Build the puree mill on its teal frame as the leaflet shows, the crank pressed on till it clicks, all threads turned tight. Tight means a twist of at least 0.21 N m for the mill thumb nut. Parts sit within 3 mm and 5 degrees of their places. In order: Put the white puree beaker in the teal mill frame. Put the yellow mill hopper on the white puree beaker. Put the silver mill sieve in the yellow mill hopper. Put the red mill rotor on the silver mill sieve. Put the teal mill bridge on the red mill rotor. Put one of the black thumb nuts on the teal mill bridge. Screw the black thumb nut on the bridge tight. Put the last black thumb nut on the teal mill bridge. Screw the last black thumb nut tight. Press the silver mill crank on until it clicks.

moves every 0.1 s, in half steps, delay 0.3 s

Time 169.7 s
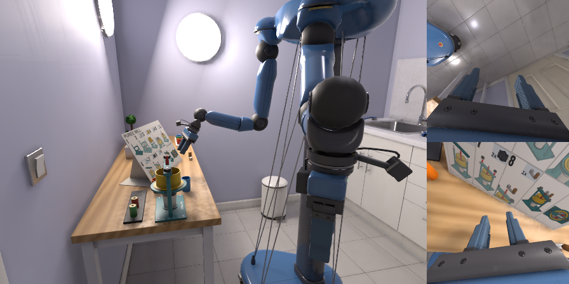C515 R448602587449586496464483592034e558561588 L542569339500600500452500412071e566527414

R513516616488540498500
R513516614489538499500
R513520607490534497500
R511524594492532498500
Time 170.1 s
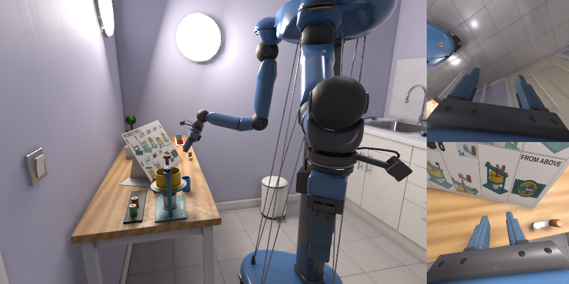C515 R451606613451587502492493599034e557561590 L542569339500600500452500412071e566527414

R507526567494524499500
R506526540496512500500
R502514517500506500500
hold
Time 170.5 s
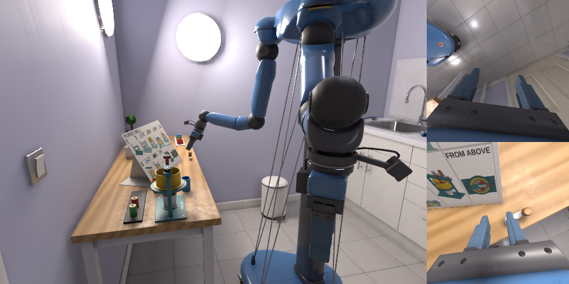C515 R454613634453588507516501599034e553561594 L542568339500600500452500412071e566527414

hold
hold
hold
hold
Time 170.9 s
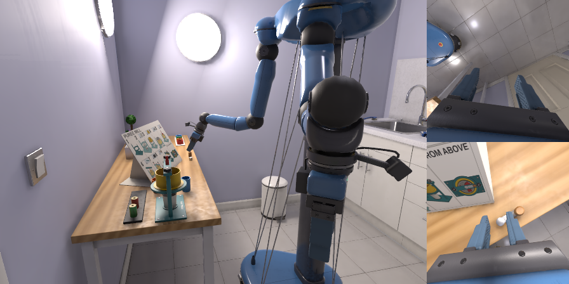C515 R454614635453588508518501598034e552561594 L542569339500600500452500412071e566527414

R499518502500498500500
R498538504501496498500
R499548502
R500550500
R500542500
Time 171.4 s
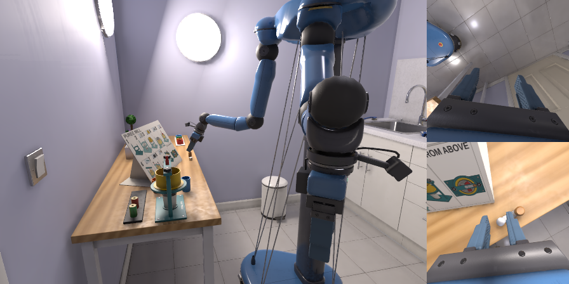C515 R454618636454588507516500599034e552560595 L542569339500600500452500412071e566527414

R500528500
R500512500
hold
hold
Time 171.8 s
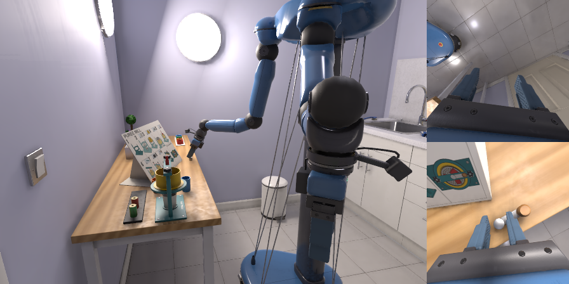C515 R454627636454588507516500599034e550560595 L542569339500600500452500412071e566527414

R500500500500500500478
hold
hold
hold
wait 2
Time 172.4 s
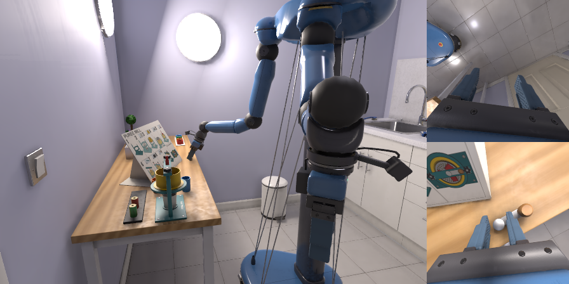C515 R453628636454588507516500599034e550560595 L542569339500600500452500412071e566527414

hold
hold
R500480500
R501458494502498501500
R499446472504492502500
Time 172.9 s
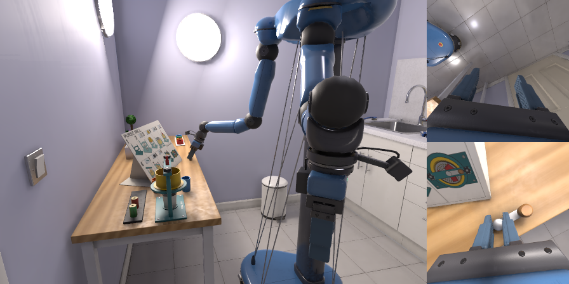C515 R453628636454588507516500599021e550560595 L542569339500600500452500412071e566527414

R500444445504484502500
R499446418506478501500
R497450401508474502500
R497456392510470503500
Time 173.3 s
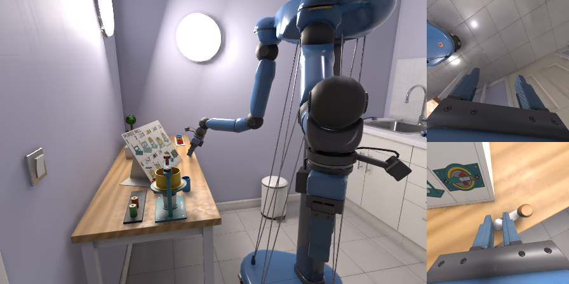C515 R453619631453588507512499599021e554561593 L542568339500600500452500412071e566527414

R498460390510470503500
R496462389508472502500
R496462389505472503500
R496462389505472503500
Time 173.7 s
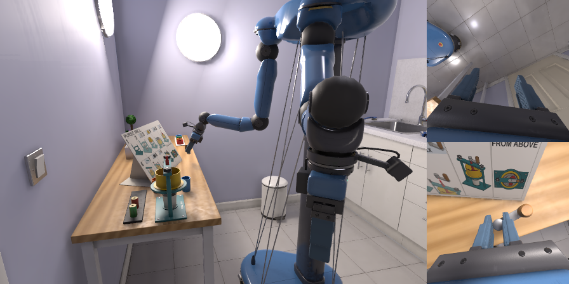C515 R453607606450587503489490599021e561562589 L542569339500600500452500412071e566527414

R496462389505472503500
R495460386502472501500
R495460386500474500500
R493460387500474500500
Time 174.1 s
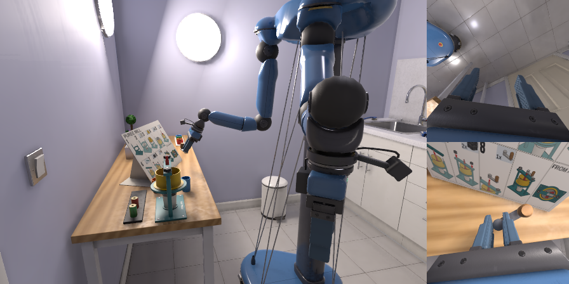C515 R452599585449586498471485595021e561562587 L542568339500600500452500412071e566527414

R495460388498474499500
R495458388498476499500
R495458388498476499500
R495458388496476498500
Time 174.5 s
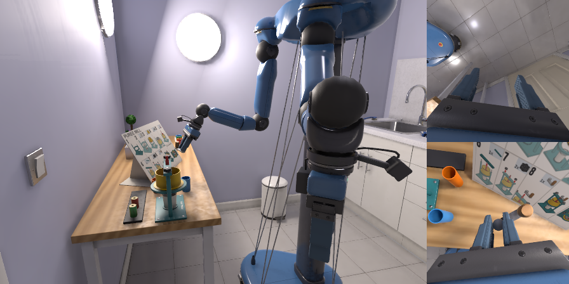C515 R451589556450586487451485586021e555561585 L542569339500600500452500412071e566527414

R495458388496476495500
R495460388497478494500
R494460390497478494500
R495458391497478494500
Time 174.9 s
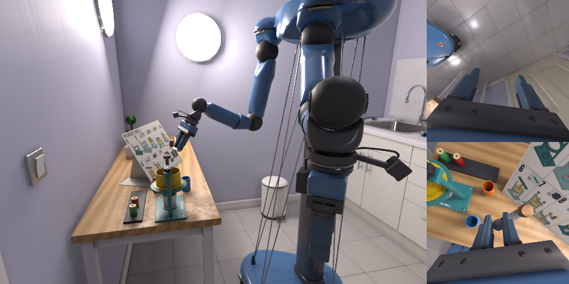C515 R451581534454586478438486577021e544559577 L542569339500600500452500412071e566527414

R496458389495478493500
R496462389496478491500
R495466391495478493500
R497474401495480493500
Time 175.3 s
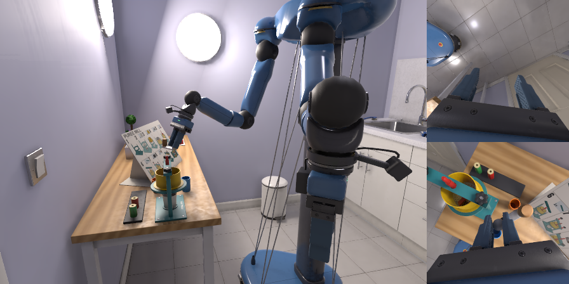C515 R449573509463588469425491566021e531552565 L542569339500600500452500412071e566527414

R497486417494484494500
R498502444495488497500
R500512470
R501510489498498499500
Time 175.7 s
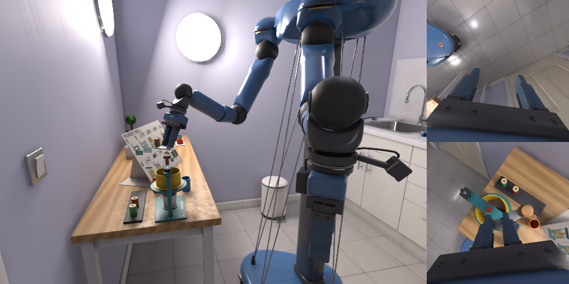C515 R449566484475589461415499552021e522543553 L542569339500600500452500412071e566527414

hold
hold
hold
R499514502501500503500
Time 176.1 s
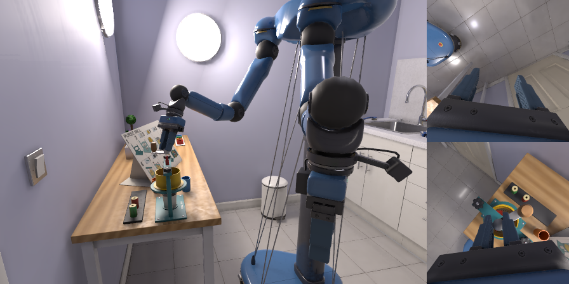C515 R449568480477588459413501549021e521542552 L542569339500600500452500412071e566527414

R498528504
R499530502
R501524503
R501520503
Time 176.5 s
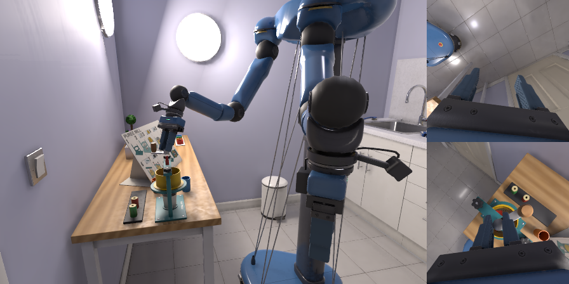C515 R448571480476588459413500549021e522543553 L542569339500600500452500412071e566527414

R499520502
R501526503
R501532503
R501538503
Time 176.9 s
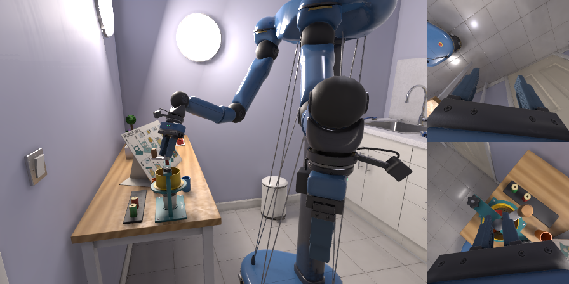C515 R448574480476588458413500549021e522543553 L542568339500600500452500412071e566527414

R501538503
R501536503
R501534503
R501524503
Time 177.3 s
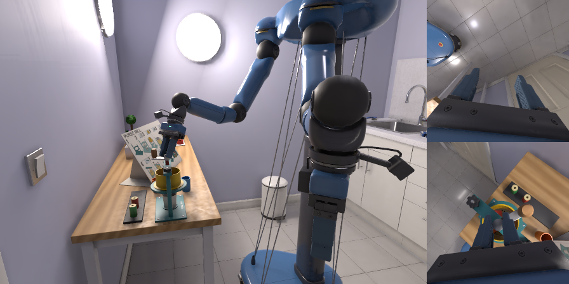C515 R448575480475587457413499549021e523544554 L543568340499600500452499412071e566527414

R501514503
R501504503
R501496503
R501490503
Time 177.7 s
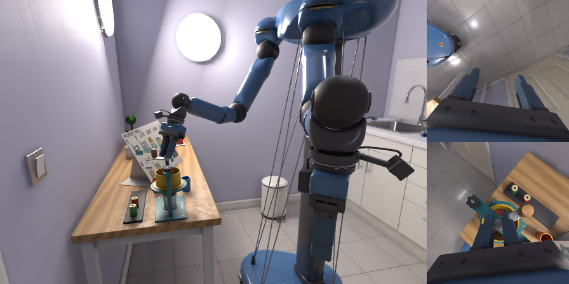C515 R448575480475587458413499549021e523544554 L543568340500600500452500412071e566527414

R502488501
R502490501
hold
hold
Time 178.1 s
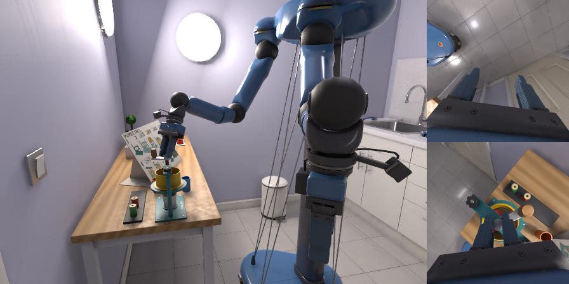C515 R448574480476588459413500550021e522543553 L542569339500600500452500412071e566527414

hold
hold
R500502500
R503504499501500498500
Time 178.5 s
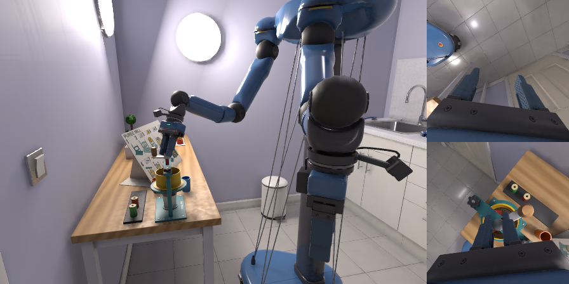C515 R448573480476588459413500549021e522543553 L542569339500600500452500412071e566527414

R503504499
R502504501500500500517
R502504501
hold
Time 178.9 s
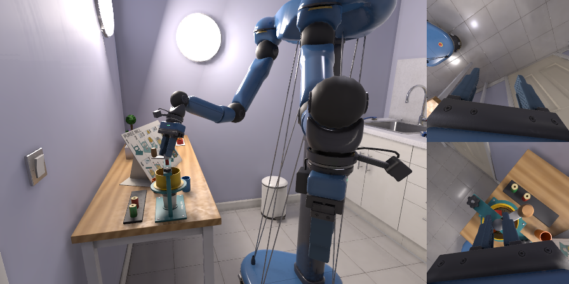C515 R448574480477588459413500550021e522543553 L542568339500600500452500412071e566527414

hold
R500496500
R500478500
R498458504500500500509
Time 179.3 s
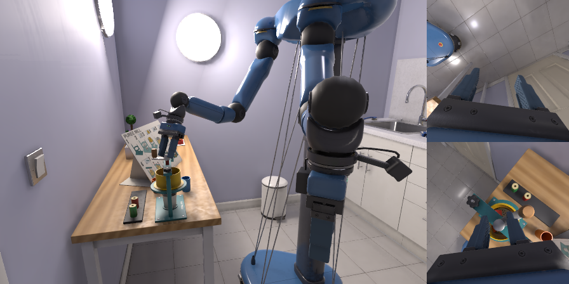C515 R449575480477588459413500550038e522543553 L542569339500600500452500412071e566527414

R495442518502502505500
R491434534506504510533
R487440559507508513500
R484452580505514512500
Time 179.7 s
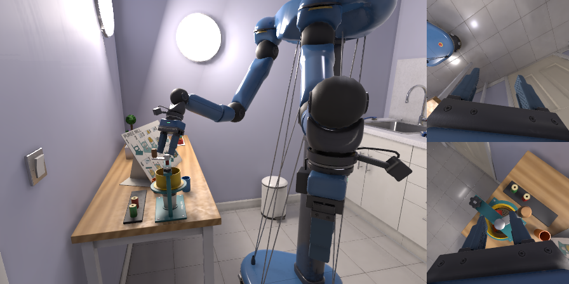C515 R448568481476588460413499550047e521542552 L542569339500600500452500412071e566527414

R486466593498518504500
R487472595492518498500
R488476589491516495500
R490478578491514495500
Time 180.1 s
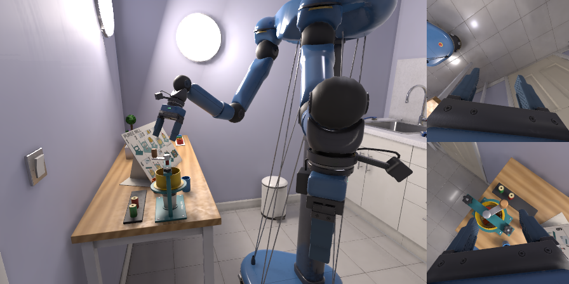C515 R445555498465587465419491558080e522545558 L542569339500600500452500412071e566527414

R491490554493508496500
R495504531496504498500
R497506514
R501502503500502500500
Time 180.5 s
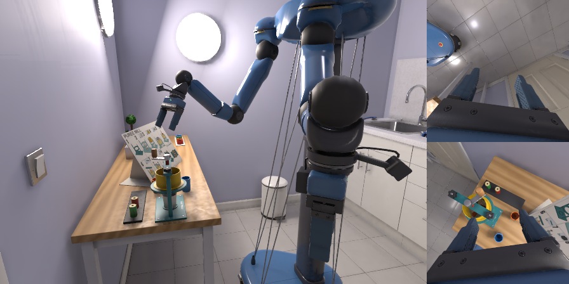C515 R442551514464585462425498566080e521548566 L542568339500600500452500412071e566527414

hold
hold
hold
hold
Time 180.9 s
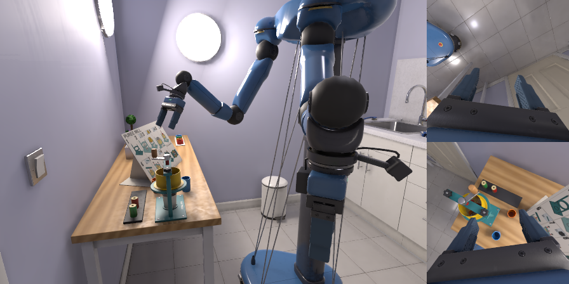C515 R442552516464585462426498567080e522548567 L542569339500600500452500412071e566527414

hold
hold
hold
hold
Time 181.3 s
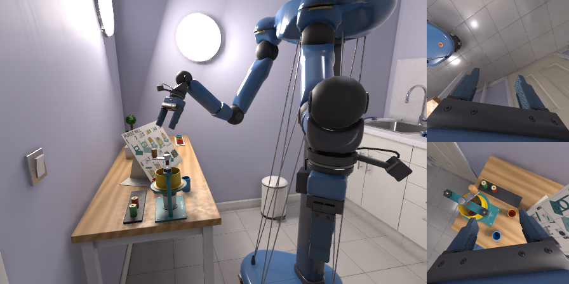C515 R442552516464585463426498567080e522548567 L542569339500600500452500412071e566527414

hold
hold
hold
hold
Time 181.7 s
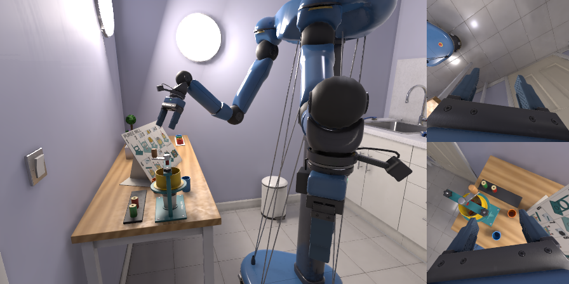C515 R442552516464585463426498567080e522548567 L542569339500600500452500412071e566527414

done
